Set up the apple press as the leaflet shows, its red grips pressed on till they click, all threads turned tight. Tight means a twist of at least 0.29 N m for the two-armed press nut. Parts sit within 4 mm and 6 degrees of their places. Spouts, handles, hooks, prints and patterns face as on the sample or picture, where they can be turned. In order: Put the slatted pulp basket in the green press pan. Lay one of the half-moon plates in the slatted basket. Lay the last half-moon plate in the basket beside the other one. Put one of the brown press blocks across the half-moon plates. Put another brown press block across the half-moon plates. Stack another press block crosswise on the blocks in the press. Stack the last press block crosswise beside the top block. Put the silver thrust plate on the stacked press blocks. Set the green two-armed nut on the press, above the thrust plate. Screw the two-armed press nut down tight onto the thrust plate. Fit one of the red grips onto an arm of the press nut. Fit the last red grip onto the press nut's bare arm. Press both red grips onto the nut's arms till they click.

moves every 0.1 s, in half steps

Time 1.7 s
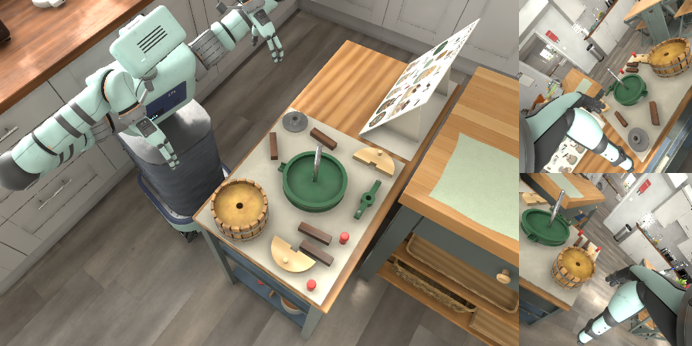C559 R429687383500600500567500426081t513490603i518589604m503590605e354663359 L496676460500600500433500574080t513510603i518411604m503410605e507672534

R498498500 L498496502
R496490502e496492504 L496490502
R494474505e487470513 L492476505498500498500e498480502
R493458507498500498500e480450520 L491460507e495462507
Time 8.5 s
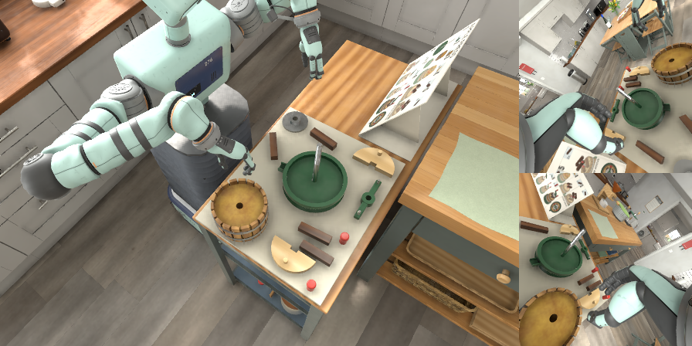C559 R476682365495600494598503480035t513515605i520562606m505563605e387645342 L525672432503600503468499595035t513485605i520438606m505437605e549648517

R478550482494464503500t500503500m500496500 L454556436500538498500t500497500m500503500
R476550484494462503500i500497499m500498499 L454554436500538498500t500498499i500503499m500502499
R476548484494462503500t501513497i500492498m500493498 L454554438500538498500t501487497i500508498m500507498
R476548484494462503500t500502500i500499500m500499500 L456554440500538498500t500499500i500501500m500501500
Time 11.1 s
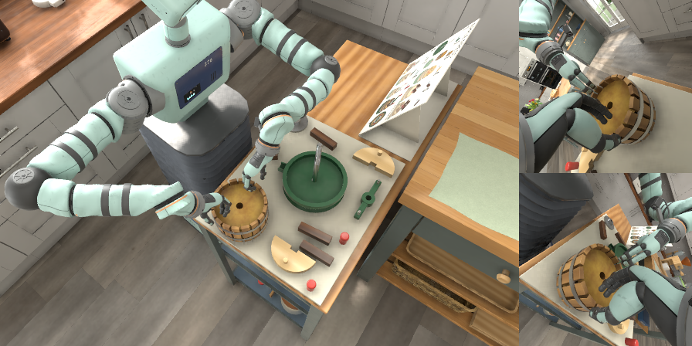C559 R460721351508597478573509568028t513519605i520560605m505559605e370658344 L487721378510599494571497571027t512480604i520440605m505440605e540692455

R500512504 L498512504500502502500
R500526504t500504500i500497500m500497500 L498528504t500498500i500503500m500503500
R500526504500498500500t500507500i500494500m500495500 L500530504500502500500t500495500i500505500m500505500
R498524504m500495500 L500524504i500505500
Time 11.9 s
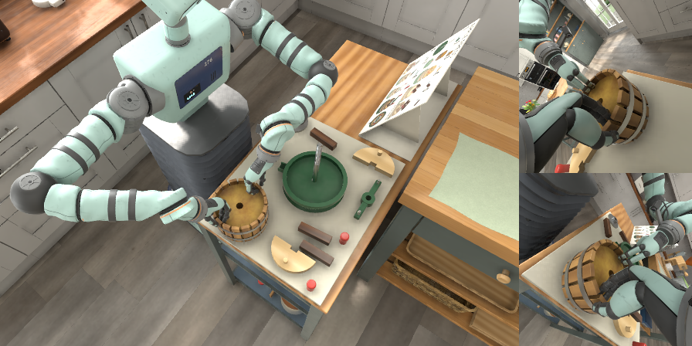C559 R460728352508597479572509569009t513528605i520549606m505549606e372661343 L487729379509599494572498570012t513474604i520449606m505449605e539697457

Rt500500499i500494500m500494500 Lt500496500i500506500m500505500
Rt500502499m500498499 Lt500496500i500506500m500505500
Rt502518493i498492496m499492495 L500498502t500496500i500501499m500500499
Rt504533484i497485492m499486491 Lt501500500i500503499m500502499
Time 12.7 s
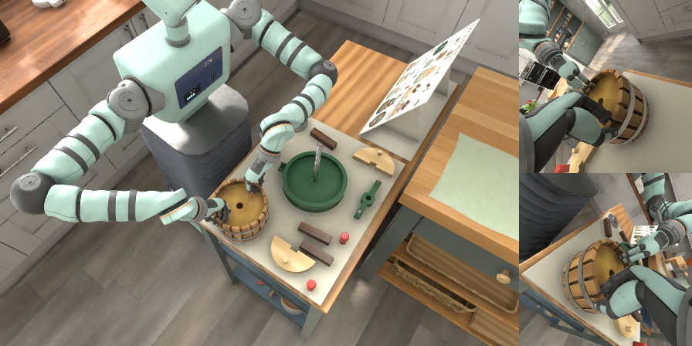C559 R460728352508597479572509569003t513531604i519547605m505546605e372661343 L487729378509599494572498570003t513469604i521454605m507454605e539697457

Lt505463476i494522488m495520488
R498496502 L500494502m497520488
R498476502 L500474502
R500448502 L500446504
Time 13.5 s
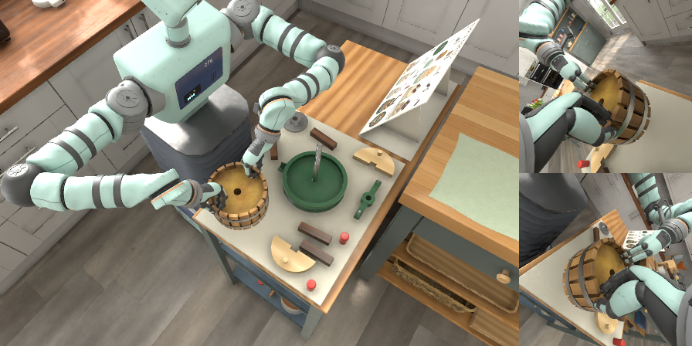C559 R461708352508597478571510570003t514531604i520547605m505547605e370655345 L488707379509599494570498571003t513469604i521454606m506453606e541682455

R515378509500496500500e522480496 L513386511500496500500
R525386512498496500500e535482489 L521390514500496500500
R538394518498496500500e555482483 L534398521500496500500
R551402525500496500500e568484479 L547406530500496500500
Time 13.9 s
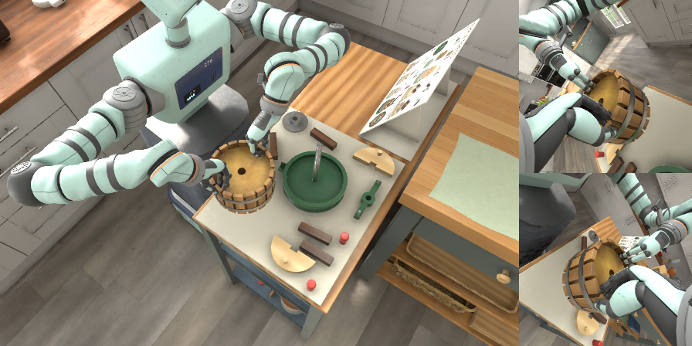C559 R468682354509597479568510572003t513531604i520547605m505547605e377651343 L494682382509599495568498574003t513469604i521454606m506453606e543666457

R566418534500496500500e588484479 L564420536
R580436540e595484483 L576436541500496498500
R589452546498498498500e603484490 L585454546
R593466547498496498500e606486498 L589468547500496500500
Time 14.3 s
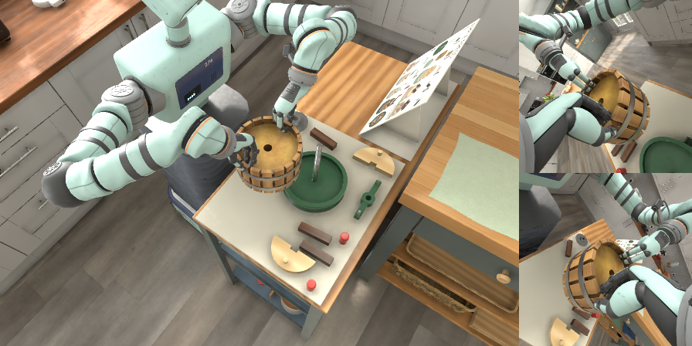C559 R483671361509597479567510574003t513531604i520547605m505547605e398647340 L509671389509599494566498575003t513469604i521454605m506453605e548659467

R595478547500496498500e607490506 L591480549500496500500
R595484547500496498500e606492514 L591484549500496498500
R595488549e607494522 L593490547502496498500
R591490547500496498500e601496528 L589490546502496498500
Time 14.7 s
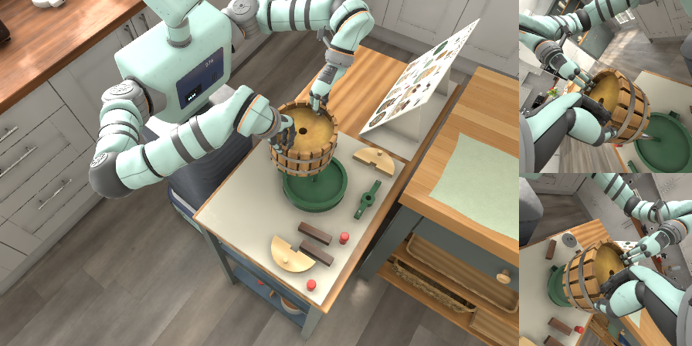C559 R508668372509597479564510576003t513531604i520547605m505547605e421645343 L533669400509599495564498577003t513469604i521454605m506453605e552661480

R576494541e583502528 L574494541502496500500
R557494533498498498500e565498528 L553494531
R530494517e538498518 L526496518
L503492506
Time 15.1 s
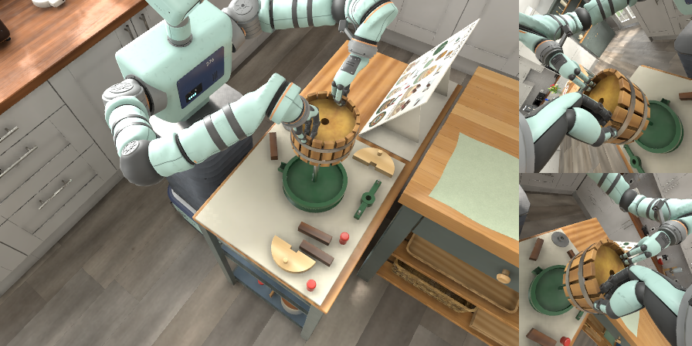C559 R519669377509597479563511577003t513531604i520547605m505547605e434644348 L544669406509599495563498578003t513470604i521454605m506454605e554661487

hold
hold
R494500499500496496500 L490500499498496496500
R496506498498494496500 L488508501496494496500
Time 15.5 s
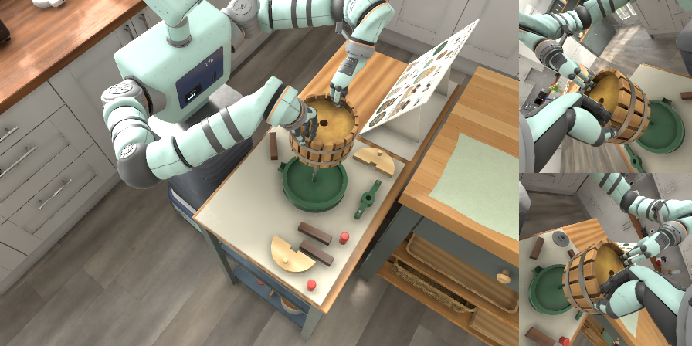C559 R519670376512597479562509578003t513531604i520547605m505546605e434645348 L542670406511599494561498579003t513470604i521455605m506454605e554662487

R496510500498496498500 L490512503498496498500
R496514502 L494514503t507462475i494521489m498520487
R494522503 L494520503
R494532503 L494532503
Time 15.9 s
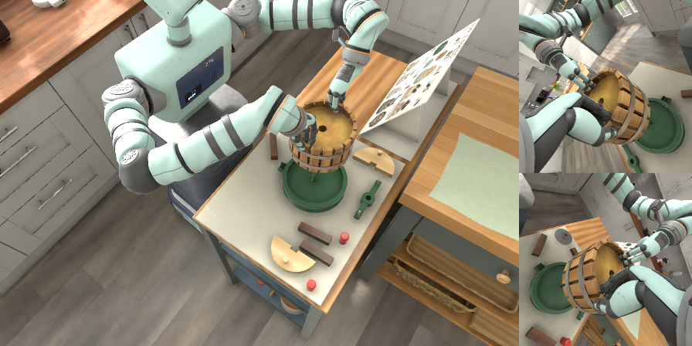C559 R519676376512597478561510579003t513531604i520547605m505546605e433648346 L542676406511599494560499580003t513470604i520454606m505454605e555666489

R496550502 L496550500
R496570502 L496568500e502558504
R496582504 L494582503e501568506
R496588504 L494588503e499564510
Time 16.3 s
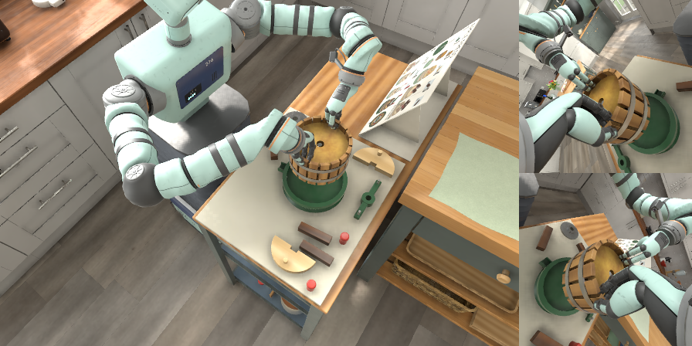C559 R519693376512597478561510579003t513531604i520547605m505546605e432656343 L542694406511599494560499580003t513470604i520455606m505454605e555677491

R494586505 L494586503e497560510
R494582503 L494582503e495556509
R496570502 L494570503
R496560504 L496560502
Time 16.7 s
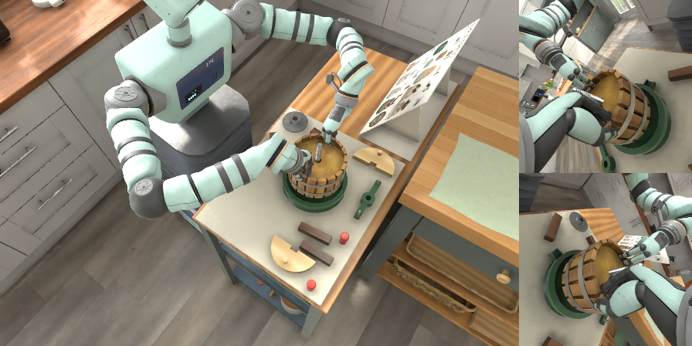C559 R519711376512597479561510579003t513531604i520547605m505546605e432667341 L542711406511599494560498580003t513470604i520455606m505454605e554690495

R494544505 L496544502
R494530503t503538476e504520502 L494528503
R496516502e504512502 L494516503
R496508502e504510502 L496508502
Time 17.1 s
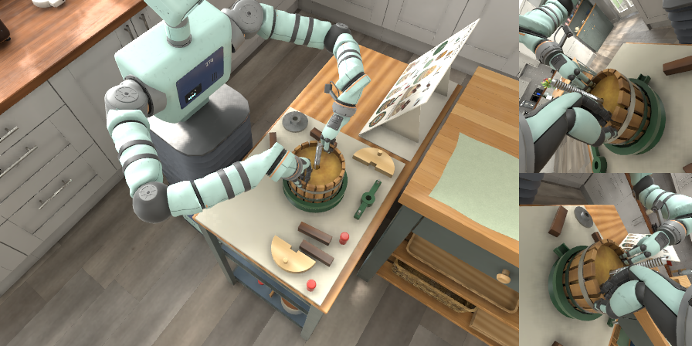C559 R519720376512597479561510579003t513531604i520547605m505546605e432672341 L542721406511599494560498580003t513470604i520455606m505454605e553695496

R496500502e504506502 L496500502
Re504502502
hold
hold
R498494504t503535479i496481490m499483489 L500494502t506464478i495520490m498518489
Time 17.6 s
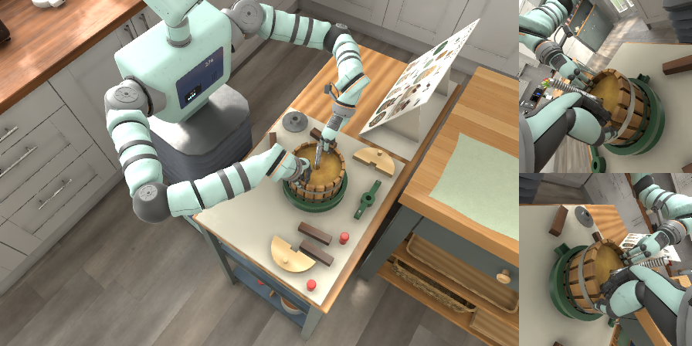C559 R519721376512597479561510579003t513531604i520547605m505546605e432673341 L542721406511599494560498580003t513470604i520455606m505454605e553696496

R498502504500502500500t501525488i497486494m499488493 L502502502500502498500t504474488i496514494m499513493
Rt500509497i499495498m500496498 L502500502t501491497i499505498m499505498
R498500502t501500500i500501500m501501500 Lt500501500i501500500m499500500
R500498500t501499500i501502500m502501500 L500498500i501499500m499499500
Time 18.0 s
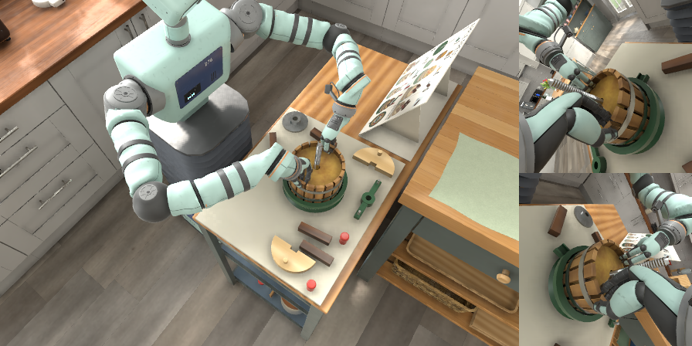C559 R519721376512597479562509578006t513529604i520548605m504548605e432673341 L542721406511599493561498579006t512472604i520453606m505453606e553696496

R500496500t501499500i500502500m501502500 L500496500t500501500i501498500m500498500
R498488500t500499499i500503500m500502500 L500488502t500501499i501497499m500498499
R498476500t500495499i500506500m500506500 L498476502t500504499i501493499m500494499
R496462502t500492500i500508500m500507500 L496462502t500507500i500490499m500491499
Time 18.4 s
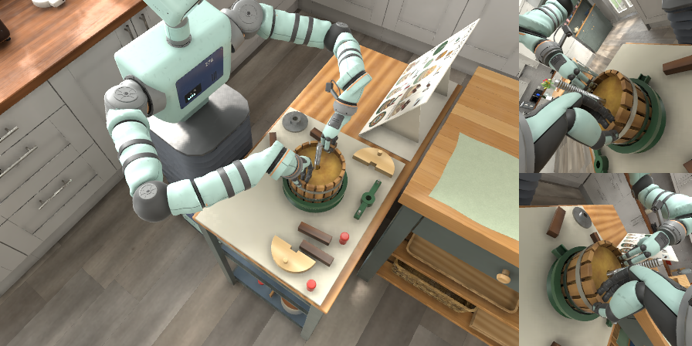C559 R519719376512597479562510578011t513527604i520551605m505550605e432671341 L542719406511599494561498579010t512473604i521450605m505450605e553694495

R496454496500502500500t500497500i500503500m501504500 L498452502500498500500t500503500i500496500m500496500
R489460469504508502500t500495500i500506500m501506500 L504456502502488502500t500506501i499494501m500494501
R484476437510516503500t500497500i500503500 L512466501502476502500t500503500m500496500
R478504420515522505500 L522474502502468504500
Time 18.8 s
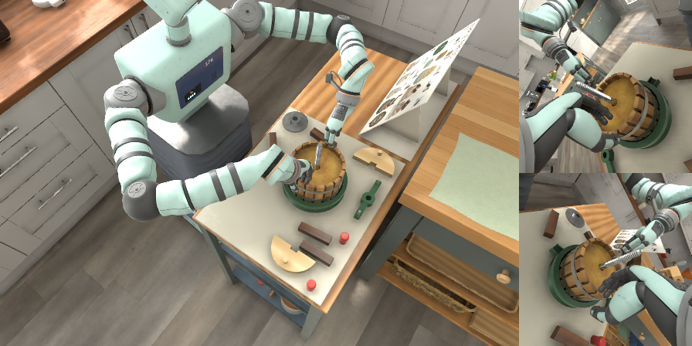C559 R516712367509598483568507573025t513521604i520558605m506558605e429668340 L545710406511599496550498586025t512480604i520442606m505442605e555688495

R473528412517524504500e458520486 L530478503502464504500
R471544412518524502500e461528488 L535484505502462504500
R471550414516524500500 L535490507500462504500
R474554416516526500500 L535496509500462504500
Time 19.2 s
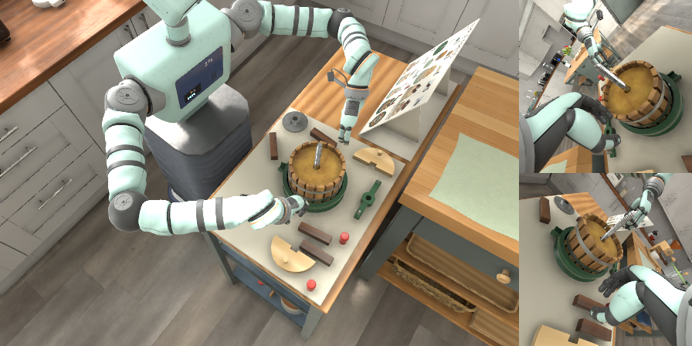C559 R511722348505600495580499560026t513520604i520559605m506559605e419674337 L552708407508600500524498597026t512480604i520441606m505441605e555684499

R476556418516526500500 L537502510500464504500
R478556418516526498500 L537506510500464504500
R478550422516524498500 L535508511500464504500
R484532443510518499500 L533512511500464504500
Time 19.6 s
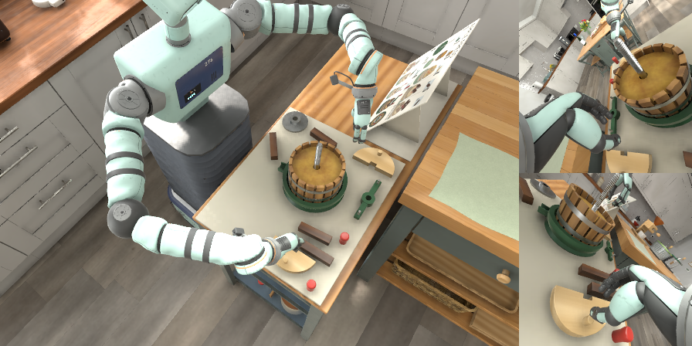C559 R506734330506600507590492543026t513520604i520559605m506559605e415683337 L561710409503600503496497600026t512480604i520441606m505441605e555683502

R491516469504510500500 L531516511500462504500
R495504490 L529518511498462504500
R498500500 L529520511498464502500
R498496502500500500500 L527522509498464502500
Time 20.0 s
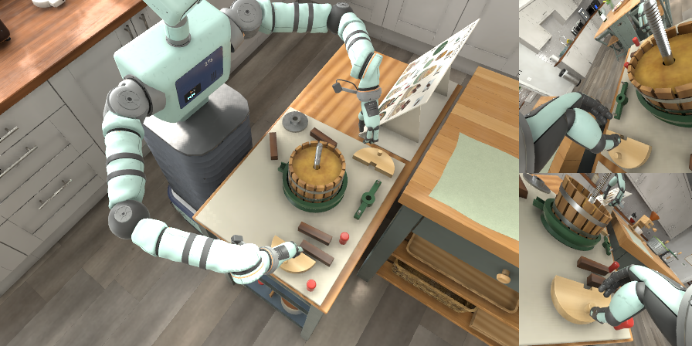C559 R506736328506599508591491540026t513520604i520559605m506559605e414685337 L568715411500600503468497595026t512480604i520441606m505441605e555684505

R498496502 L527522507498462504500
L527524507498462504500
L525526508498464502500
L523526508498464502500
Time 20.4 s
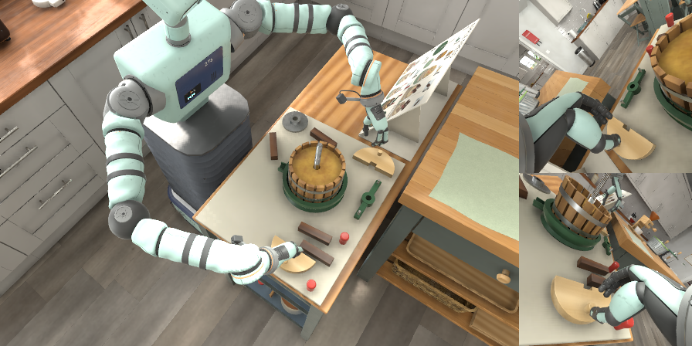C559 R505736328506599508591491540026t513520604i520559605m506559605e414685337 L574721412496600501442497582026t512480604i520441606m505441605e555685505

L523526508498462504500
L523526508496462502500
L523526506496464502500
L523528506496464502500
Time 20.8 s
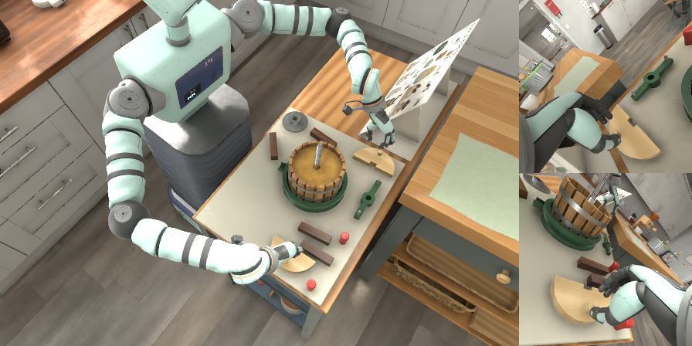C559 R505736328506599508591491540026t513520604i520559605m506559605e414685337 L579728414493600497421497562027t512480604i520441606m505441605e555688504

L525528506496464502500
L524528504496462500500
L522526504496464500500
L519520504498478500500
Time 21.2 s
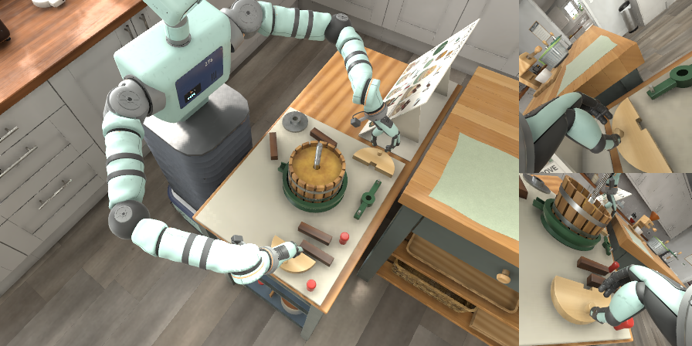C559 R506736328506599508591491540026t513520604i520559605m506559605e414685337 L585735414493599492408497539027t512480604i520441606m505441605e554691502

L512514503500490500500
hold
hold
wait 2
L498498500
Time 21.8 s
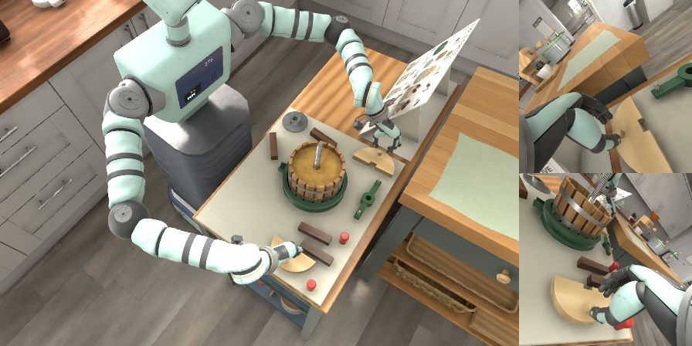C559 R505736328506599508591491540026t513520604i520559605m506559605e414685337 L586736414493599492407497537027t512480604i520441606m505441605e554692501

hold
L496496500
hold
hold
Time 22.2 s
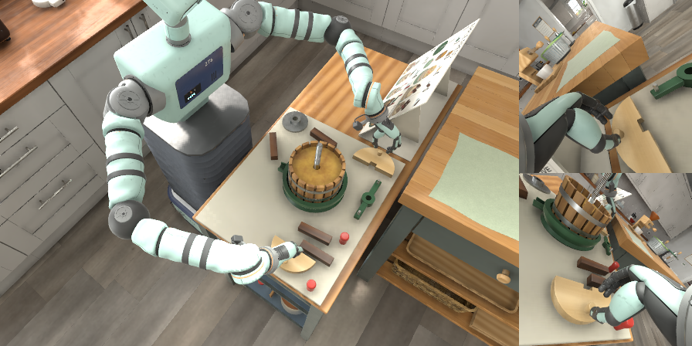C559 R506736328506599508591491540026t513520604i520559605m506559605e414685337 L586736414493599492407497537027t512480604i520441606m505441605e554692501

hold
R498510500
R498524498500500498500t500502500i500498500m500497500
R498526500t500504500i500496500m500495500
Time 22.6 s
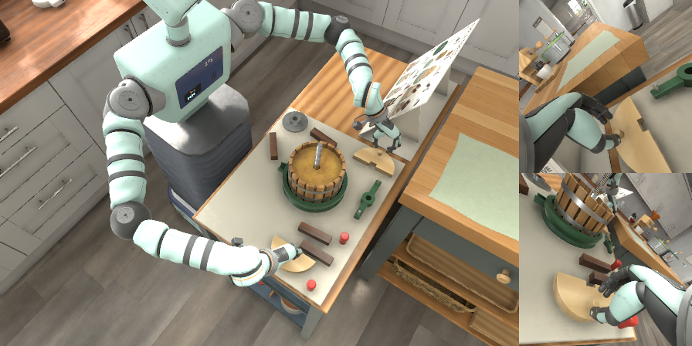C559 R505740327507599508591491541025t513521604i520558605m506558605e415687337 L586736414493599492407497537027t512480604i520441606m505441605e554692501

R498522502
R498516502t500503500i500496500m500495500
R498508502t500503500i500496500m500495500
R498502502i500496500m500495500
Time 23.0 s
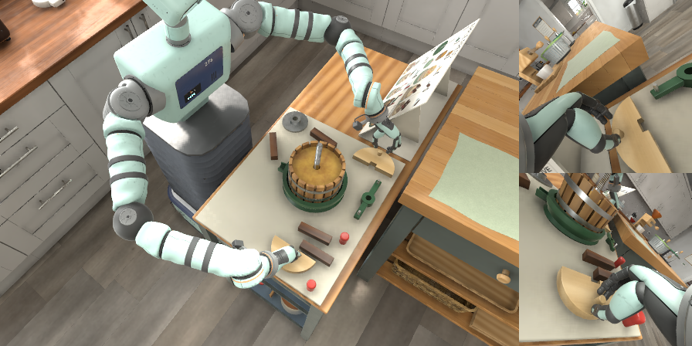C559 R505743327507599508591490540015t513524604i520553605m506551605e415690338 L586736414493599492407497537027t512480604i520441606m505441605e554692501

Rt500503500i500496500m500495500
Rt500503500i500496500m500495500
Rt500503500i500496500m500495500
Rt500499500i500495500m499500500
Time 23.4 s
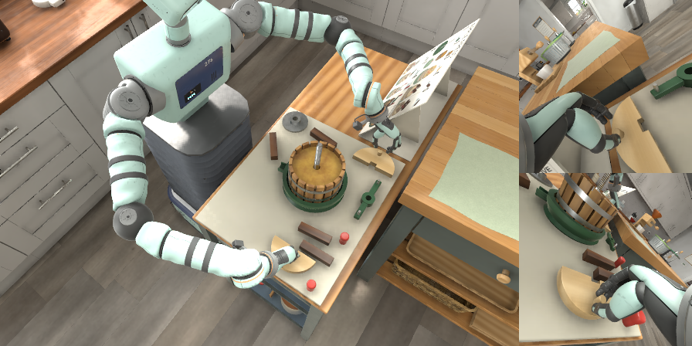C559 R505743327507599508591490540009t513526604i520548605m506548606e415690338 L586736414493599492407497537027t512480604i520441606m505441605e554692501

Ri500495500m500500499
Rt500502500i500499500m500498499
R498496500t500507499i499499499m500495499
R498486500t501510498i499499499m499495499
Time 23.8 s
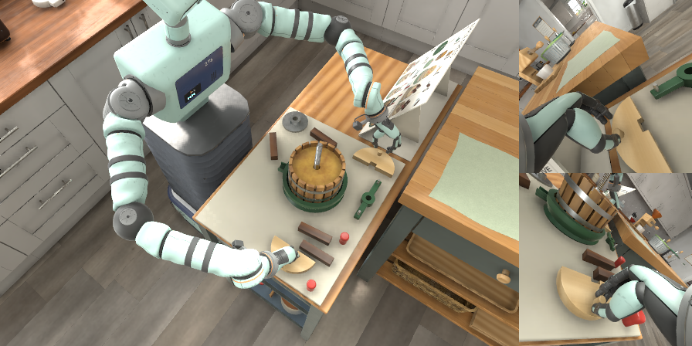C559 R505743327507599508591491540008t513526605i520547605m506547606e415690338 L586736414493599492407497537027t512480604i520441606m505441605e554692501

R498472504500504500500i499498499m499495498
R497454510500514500500i499496499m500494498e485466491
R494438519500524500500t500508498e473450489
R495428531500532500500t500509497i499495498m500494497e471442491
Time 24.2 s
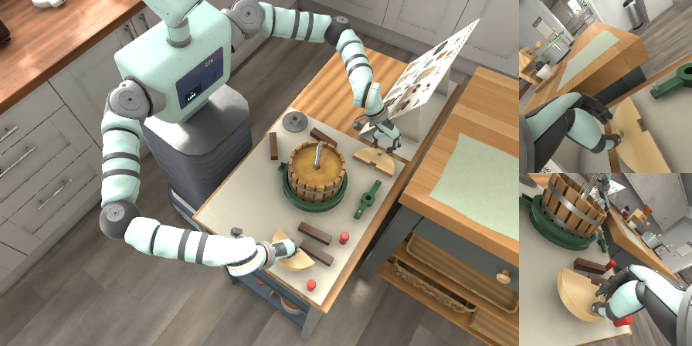C559 R505733330507599507596491528007t514527605i520547606m506546606e411682336 L586736414493599492407497537027t512480604i520441606m505441605e554692501

R500424542500536500500t500510497i499495498m499493497
R501430554500536500500t500512497i499495498
R500436560502536500500
R498442564502536500500
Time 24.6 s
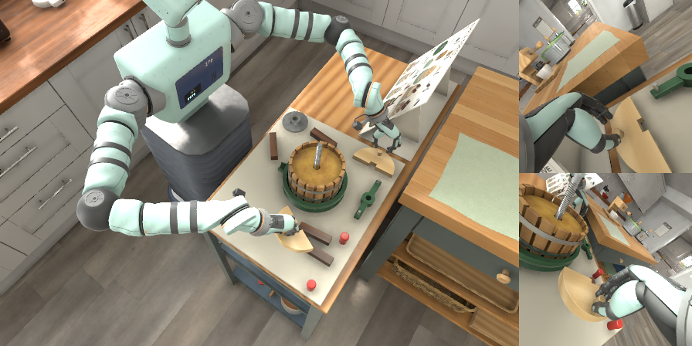C559 R505720340509599505599491504007t514527605i520547605m505546606e405668335 L586736414493599492407497537027t512480604i520441606m505441605e554692501

R497448569502538500500t500511496m500493496
R493452573502538500500
R489456575502538500500
R488462578502538500500
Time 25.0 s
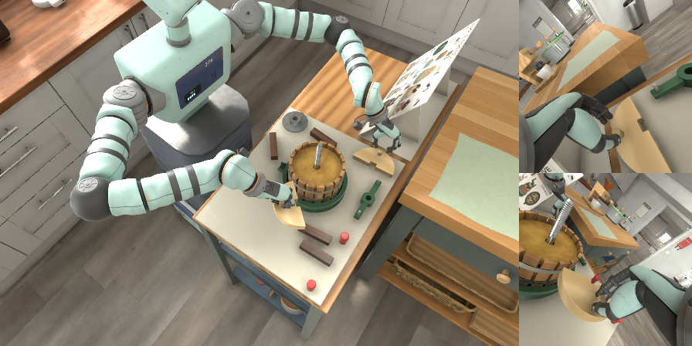C559 R504710355510599502597490476007t514527604i520547605m506546606e406658337 L586736414493599492407497537027t512480604i520441606m505441605e554692501

R488468580502538500500
R492474581502538500500
R496478583502538500500
R502486584502538500500
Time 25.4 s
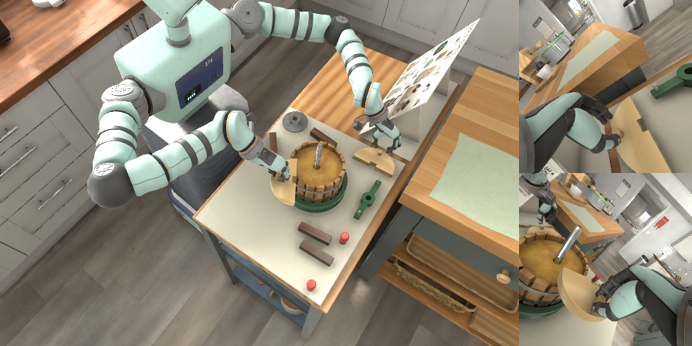C559 R502704375511599500584490446007t514527604i520547605m506546606e418651340 L586736414493599492407497537027t512480604i520441606m505441605e554692501

R512492583500538500500
R528498578500538500500
R541502570500536500500
R552508561500536500500
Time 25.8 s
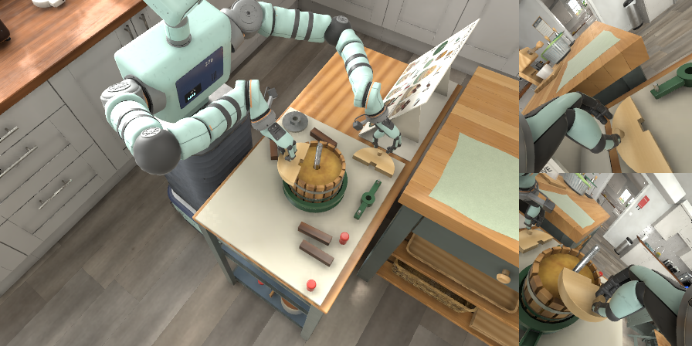C559 R510705391510599496566490425007t514527604i520547605m506546606e441642353 L586736414493599492407497537027t512480604i520441606m505441605e554692501

R555510553500536500500 L498496500
R542506534502526500500
R522500518502514498500
R507498505t499511497
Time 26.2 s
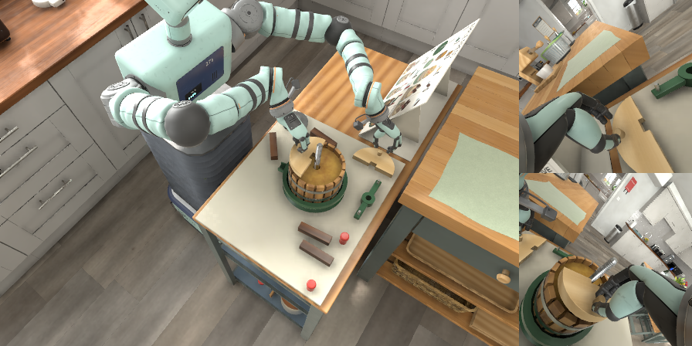C559 R518707398509599495552491415007t514527604i520547605m506546606e455639367 L586736414493599492407497537027t512480604i520441606m505441605e554692500

hold
hold
hold
hold
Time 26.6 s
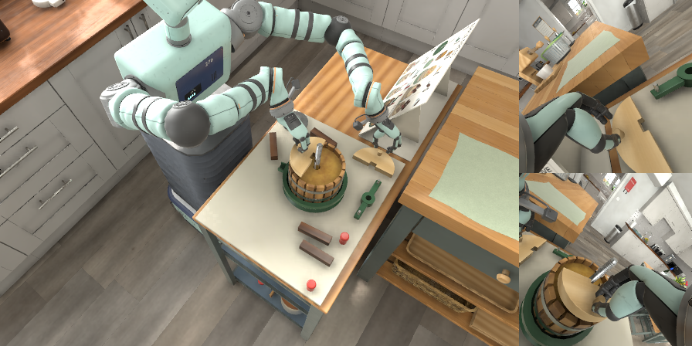C559 R519707398510599495552491415007t513527605i520547605m506546606e456640367 L586736414493599492407497537027t512480604i520441606m505441605e554692501

hold
R494498499
R494498497
hold
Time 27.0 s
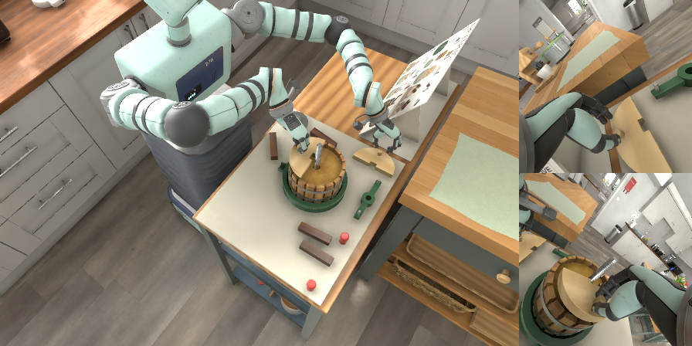C559 R518707398510599495552491415007t513527605i520547605m506546606e455640367 L586736414493599492407497537027t512480604i520441606m505441605e554692501

hold
hold
R502500496497492490500 L496510502498500500500
R505504491494484482500 L496522504t500498500i500505499m500502500
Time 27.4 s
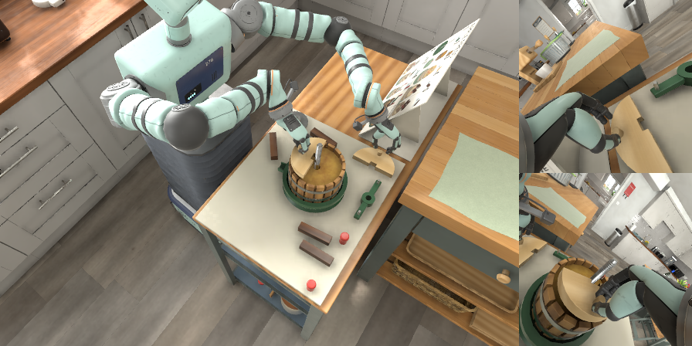C559 R519708397515599494555487418007t513527605i520547605m506546606e455640366 L586738415493599491407497537026t512480604i520441606m505441605e554693501

R503508494495486486500 L496524502498500498500t500496500i500507499m500504500
R500510496 L496522500
R498516500500500498500 L498516500i500504500m500504500
R496520502t498511497i500496499 L498510500t500497500i500504500m500504500
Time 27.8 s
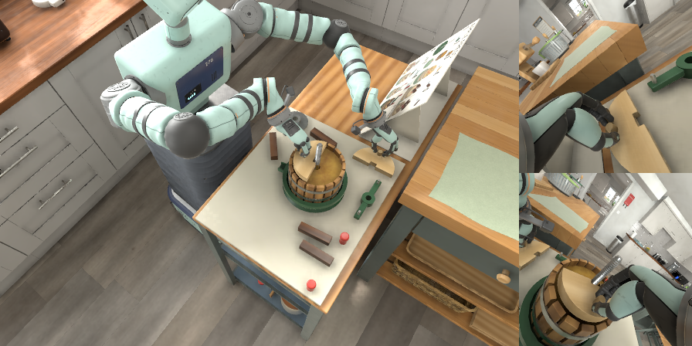C559 R520711396519598493558483420007t513527605i520547605m506546606e455644364 L586743415494599491407498537017t512476604i520448605m505445605e553696502

R496520500 Lm500504500
R494518501 Lt500497500i500504500m500504500
R494512501 L496496500t500497500i500504500m500504500
R496506500 Lt500497500i500504500m500504500
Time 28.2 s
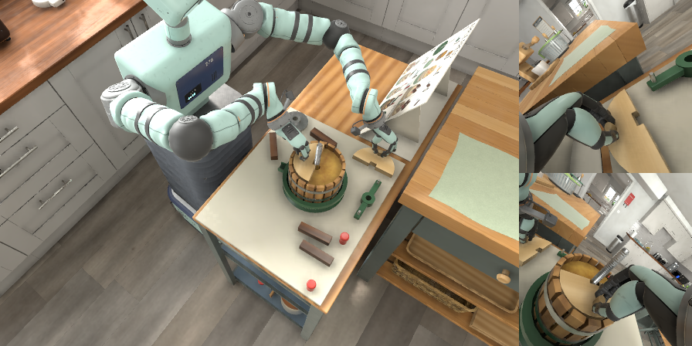C559 R520716396519598493558483420007t512527605i520546605m506546606e456646364 L586744415494599491407498537010t512474604i520452605m505450605e553696501

Rt500512497i499497499m499492496 Lt500497500i501500500m500505500
Lt500502500i500499500m500505500
Lt501497499i500502499m500501499
Lt501492498i499505499m500501498
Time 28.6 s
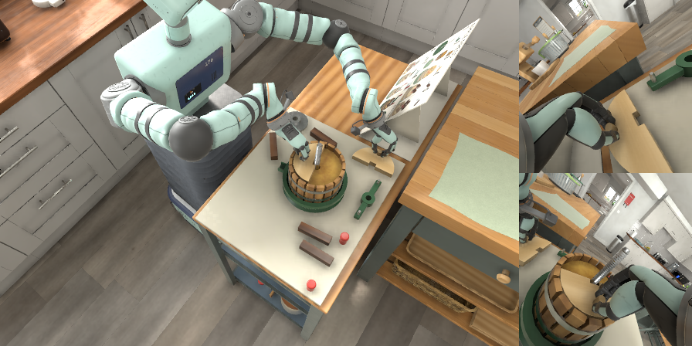C559 R520716397519598493558483420007t513527605i520546606m506546606e456647364 L586744415494599491407498537010t513475604i520452605m505453606e553696501

Lt501492498i499504499m500500499
L498496500t500495499
Rt500508497i499498499m499494497 L498494500t500494499m500502499
Rt500503499i500499500m499498499 L498484500m500503499
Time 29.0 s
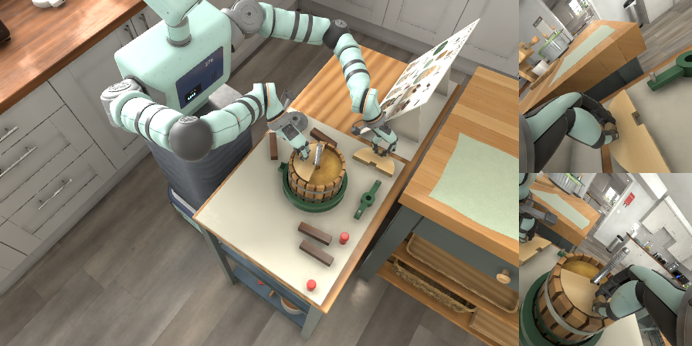C559 R520716396519598493558483420007t513527605i520547606m506546606e456647364 L586743415494599491407498537008t512473604i520453605m506451605e553696501

Rt500499500i500501500m500501500 L498476500t501493498i499504499m500504499
Rt500499500i500501500m500501500 L496480500t501492498i499505499
R496496500t500498500i500502500m501502500 L494486499
R496490500t500497500i500502500m500502500 L491474495500512500500t501491497i499506498m499504498
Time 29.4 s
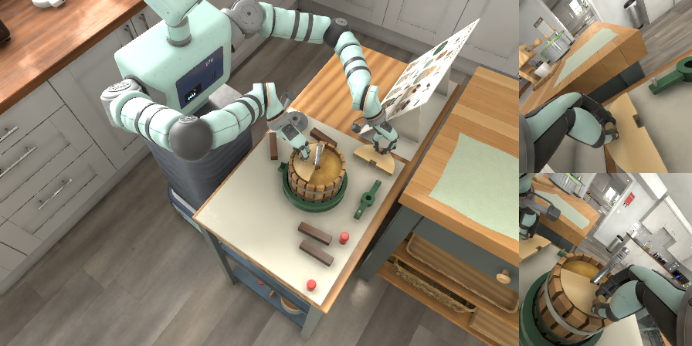C559 R520715396519598493558483420011t513525605i520549606m506549606e456647364 L585740414494599491407498538007t513473604i520453606m506452605e553695502

R498480500t500494500i500507500m500507499 L487458487500526500500t501490497
R498468500t500493500i500509500m500510499 L482446482500532500500t501489497m499505498
R496460500500498500500t500501500i500503500m499503500 L476442478500534500500m500504498
R489464493498488502500t500498500i500505500m499505500 L472444477500536500500
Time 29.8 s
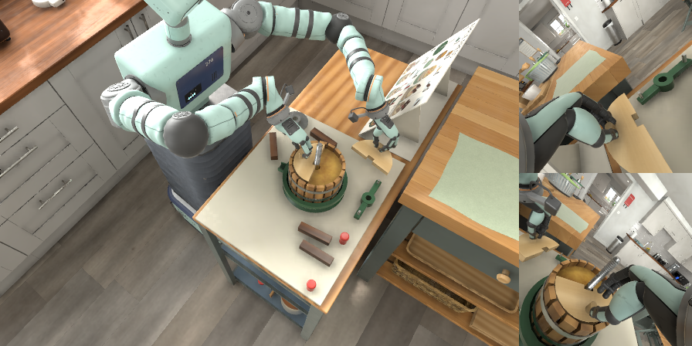C559 R519709396519598494559483421022t513521605i520555606m506556606e454643364 L581729410492599493420498559006t513472604i520454606m505452605e554690502

R484468485498476504500t500493500i500509500m499508500 L471446473500538500500
R482472476499468506500t500493500 L469448471500538500500
R483476468499466506500m500506500 L467450469500536500500
R486482463497464506500 L467450469500536498500
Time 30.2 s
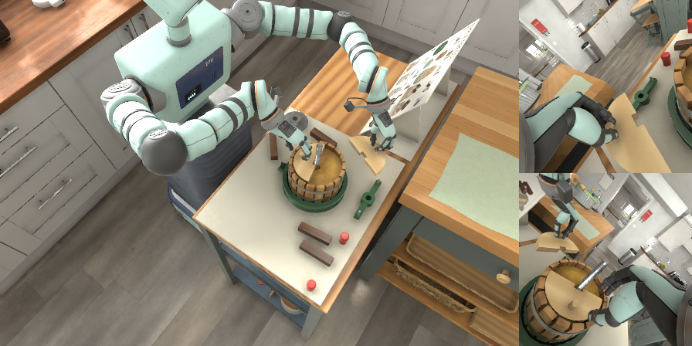C559 R516704391515599496577486438037t513515605i520564606m505564605e444644354 L575719404490599496440498580006t513472604i520454606m505452605e555687498

R488488459497464506500 L467452469500538500500
R492494459497464506500 L465454469500538500500
R496500458496464504500 L463456468500536500500
R498506458494464505500 L459462468500536500500
